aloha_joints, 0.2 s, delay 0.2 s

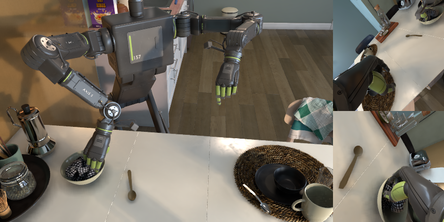R joints -64 138 24 120 50 -69 121, 416 -355 62, -15 -23 -96, 80 -59 1, 7, tips 15 31 125, 15 62 126, 6 43 74, -10 40 66, -21 39 59. L joints 94 53 -87 110 -90 59 -172, 479 139 243, 0 0 -100, -64 77 0, 24, tips 15 -20 124, 15 -74 125, 6 -43 74, -10 -40 66, -21 -39 59. Torso joints 383. Camera 1182 -426 814, -74 35 -58, 45 89 -4
[1.648, 0.931, -1.510, 1.918, -1.569, 1.026, -3.009, 0.25, 0.015, -0.020, 0.124, 0.015, -0.074, 0.125, 0.006, -0.043, 0.074, -0.010, -0.040, 0.066, -0.021, -0.039, 0.059, -1.117, 2.407, 0.422, 2.086, 0.866, -1.213, 2.112, 0.07, 0.015, 0.031, 0.125, 0.015, 0.062, 0.126, 0.006, 0.043, 0.074, -0.010, 0.040, 0.066, -0.021, 0.039, 0.059, 0.383]

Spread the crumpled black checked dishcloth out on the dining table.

[1.648, 0.932, -1.510, 1.918, -1.569, 1.026, -3.009, 0.25, 0.015, -0.020, 0.124, 0.015, -0.074, 0.125, 0.006, -0.043, 0.075, -0.010, -0.040, 0.067, -0.021, -0.038, 0.059, -1.117, 2.407, 0.421, 2.086, 0.867, -1.213, 2.111, 0.00, 0.015, 0.040, 0.124, 0.017, 0.052, 0.125, 0.006, 0.043, 0.074, -0.010, 0.040, 0.065, -0.021, 0.039, 0.059, 0.383]
